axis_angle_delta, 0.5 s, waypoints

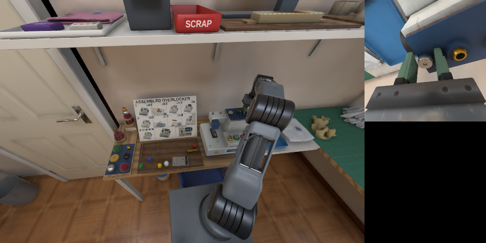R 515 -322 249, 0 0 -100, 26 96 0, 35. Base. Camera 19 155 749, 68 -10 -73, -14 -99 0

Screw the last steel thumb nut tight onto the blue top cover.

position: 0.0 0.1 0.0; rotation: 0.00 0.00 1.00 62.9
base: 0.0 0.0 0.0
